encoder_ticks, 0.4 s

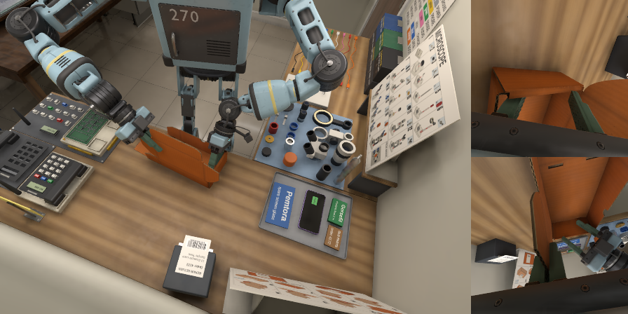R joints 76 46 -86 104 82 -37 -16, 475 -86 948, 25 66 -71, -93 36 0, 3. L joints 81 32 -110 107 24 -56 -6, 471 87 855, 57 -20 -80, 76 -25 61, 63. Torso joints 509. Base. Camera 907 141 1612, -53 2 -85, -7 100 7
2910,2567,1071,3231,2980,1621,1863,3,2974,2409,800,3263,2327,1406,1981,63,509,0,0,2048

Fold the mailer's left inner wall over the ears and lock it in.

2909,2565,1071,3221,3006,1616,1827,0,2963,2381,810,3238,2352,1370,2005,62,507,0,0,2048
